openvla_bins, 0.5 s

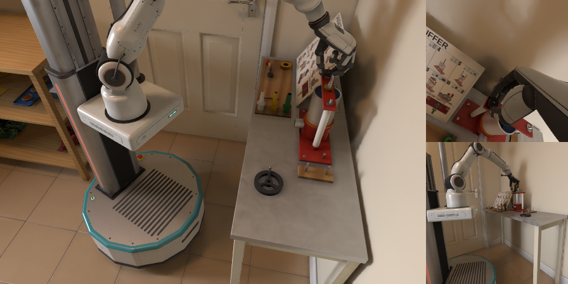R 421 -259 1089, 1 69 72, 98 13 -13, 20, tips 18 43 176, 34 86 178, 8 83 178, -15 61 80, -31 59 73. Base. Camera 1594, -1 -70 -71

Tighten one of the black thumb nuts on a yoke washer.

127 128 127 128 176 176 8 129 128 128 128 127 128 128 128 128 128 128 128 128 128 128 128 128 128
